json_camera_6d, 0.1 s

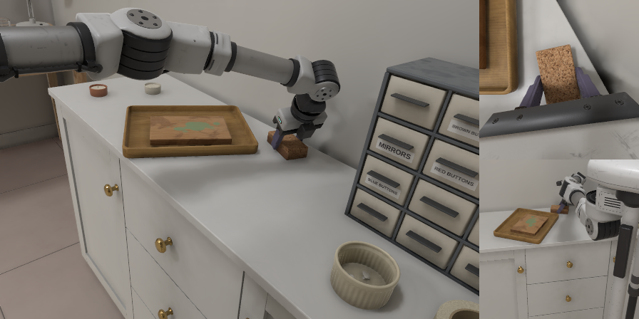R 121 -46 920, -20 51 84, 92 -20 34, 58. Camera 427, 9 -87 -49
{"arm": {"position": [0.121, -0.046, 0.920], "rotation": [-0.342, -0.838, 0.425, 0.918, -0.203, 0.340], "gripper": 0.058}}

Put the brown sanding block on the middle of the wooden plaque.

{"arm": {"position": [0.121, -0.051, 0.917], "rotation": [-0.343, -0.838, 0.425, 0.918, -0.203, 0.341], "gripper": 0.048}}
